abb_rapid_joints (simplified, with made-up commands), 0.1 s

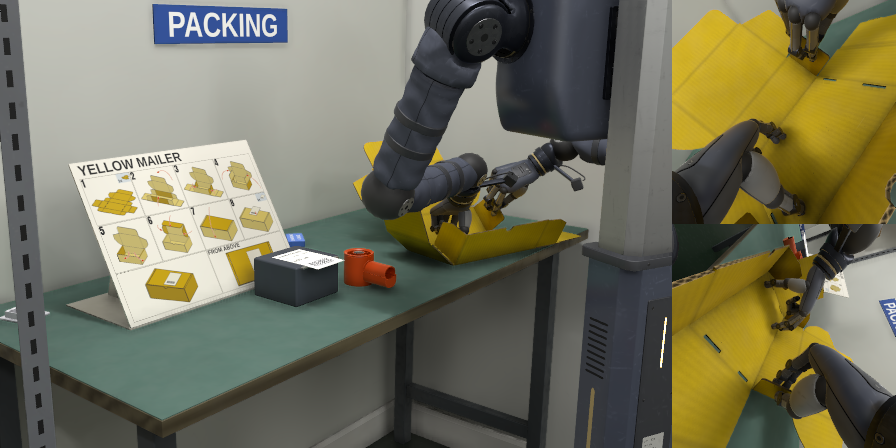R joints 13 38 -23 91 81 -52 -104, 538 -214 71, 60 10 -80, -10 99 5, 2, tips 12 35 124, 24 51 126, 6 52 125, -10 42 56, -22 42 51. L joints 25 12 -66 93 -2 -70 55, 455 -44 15, 1 -1 -100, -97 24 -1, 90, tips 12 7 123, 24 -98 125, 8 -98 123, -10 -41 65, -21 -39 58. Torso joints 761. Base. Camera -991 973 486, 87 -43 -23, -44 -90 0
T_ROB_R: MoveAbsJ [13.4,38.1,-23.0,90.6,80.8,-52.2,-104.3], v10, fine, tool0;
T_ROB_R: g_MoveTo 2.3;
T_ROB_R: Set_thumb [11.6,34.6,123.9];
T_ROB_R: Set_index [24.0,51.3,125.5];
T_ROB_R: Set_middle [6.1,52.4,124.9];
T_ROB_R: Set_ring [-9.9,42.0,56.2];
T_ROB_R: Set_little [-21.9,41.9,51.1];
T_ROB_L: MoveAbsJ [25.1,11.7,-65.8,93.0,-2.2,-69.5,55.4], v10, fine, tool0;
T_ROB_L: g_MoveTo 90.3;
T_ROB_L: Set_thumb [11.6,7.4,123.5];
T_ROB_L: Set_index [23.8,-98.1,125.1];
T_ROB_L: Set_middle [8.0,-97.6,123.2];
T_ROB_L: Set_ring [-9.9,-40.7,64.8];
T_ROB_L: Set_little [-20.9,-39.4,58.4];
Set_torso [761.1];
Set_base [0.0,0.0,0.0];

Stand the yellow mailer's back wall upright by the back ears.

T_ROB_R: MoveAbsJ [22.4,36.0,-26.8,83.3,80.3,-60.5,-98.7], v400, fine, tool0;
T_ROB_R: g_MoveTo 20.7;
T_ROB_R: Set_thumb [13.6,24.6,123.9];
T_ROB_R: Set_index [24.0,66.3,125.5];
T_ROB_R: Set_middle [6.1,65.4,124.9];
T_ROB_R: Set_ring [-9.9,40.0,59.2];
T_ROB_R: Set_little [-20.9,39.9,53.1];
T_ROB_L: MoveAbsJ [24.9,11.6,-65.7,90.4,-1.0,-69.0,55.4], v150, fine, tool0;
T_ROB_L: g_MoveTo 87.6;
T_ROB_L: Set_thumb [14.7,4.6,124.4];
T_ROB_L: Set_index [23.6,-98.3,125.1];
T_ROB_L: Set_middle [6.1,-98.0,125.4];
T_ROB_L: Set_ring [-10.1,-40.7,63.9];
T_ROB_L: Set_little [-20.5,-39.5,58.6];
Set_torso [760.1];
